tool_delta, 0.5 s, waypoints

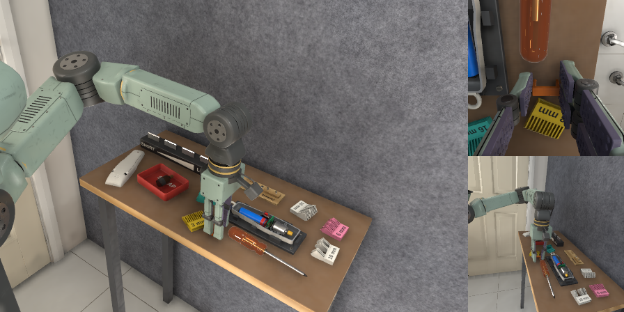R 20 576 613, 0 100 0, -54 0 -84, 28. Camera 1406, 5 55 84, 100 -9 0

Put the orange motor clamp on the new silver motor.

R500500472500500500491
